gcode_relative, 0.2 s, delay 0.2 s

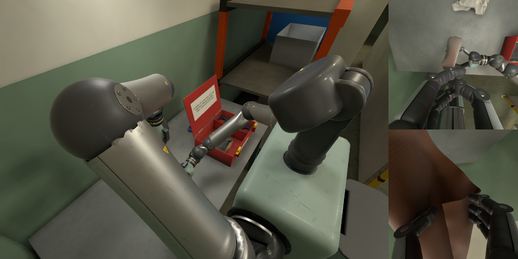R 454 25 201, -4 99 -13, -100 -4 0, 59, tips 0 -40 144, 23 38 146, 0 37 147, -23 38 146. L 480 31 473, 0 1 -100, -1 -100 -1, 0, tips 0 -1 141, 23 13 139, 0 -14 149, -23 13 140. Base. Camera 102 329 1016, 43 -59 -69, -82 -58 -1

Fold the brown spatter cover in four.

T1 G91 G1 X0.2 Y1.1 Z-0.2 A0.0 B0.0 C0.0 S59.8
T2 G91 G1 X0.1 Y0.3 Z0.0
